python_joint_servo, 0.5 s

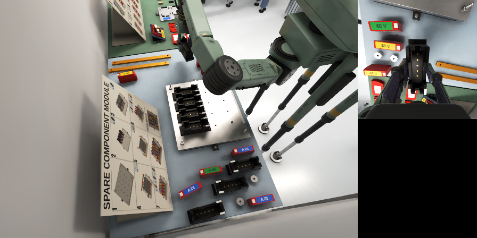R joints -27 112 71 109 63 99 -9, 575 -235 972, 1 0 -100, 98 18 1, 39. Torso joints 576. Base. Camera 734 491 1596, -8 -48 -87, -98 19 -2
arm.servo_j([-0.466, 1.963, 1.233, 1.906, 1.091, 1.734, -0.160])
arm.gripper.move(0.039)
torso.move(0.576)
base.move(0.000, 0.000, 0.000)

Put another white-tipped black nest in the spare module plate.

arm.servo_j([-0.798, 1.856, 1.018, 2.144, 1.017, 1.839, 0.621])
arm.gripper.move(0.031)
torso.move(0.577)
